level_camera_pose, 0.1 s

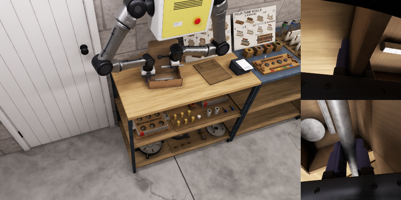R 168 1033 1244, -5 95 32, -14 -32 94, 19. L -4 1125 1196, 0 100 0, 99 0 14, 9. Base. Camera 1153, 1 75 66, 100 -1 0
R542758561495595532486468594019 L499781549500600500599500514009 B500500500

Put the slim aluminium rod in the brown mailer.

R533763563495594533487466593000 L499781549500600500599500514000
